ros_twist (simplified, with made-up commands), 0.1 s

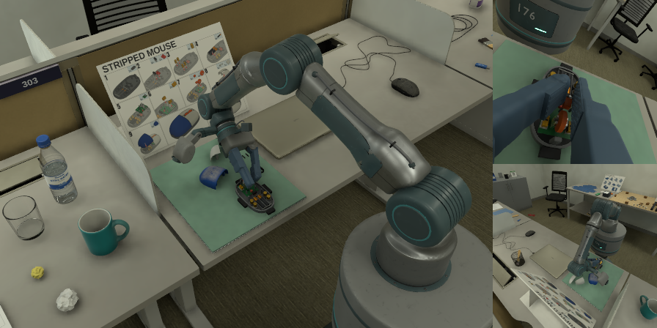R 461 128 59, -88 14 -45, 5 98 21, 8. Base. Camera -283 645 981, 60 -41 -69, -58 -81 -3

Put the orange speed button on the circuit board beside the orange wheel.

twist: {linear: {x: 0.000, y: 0.000, z: 0.000}, angular: {x: 0.00, y: 0.00, z: 0.00}}
gripper: {position: 0.014}
cmd_vel: {linear: {x: 0.000, y: 0.000}, angular: {z: 0.00}}
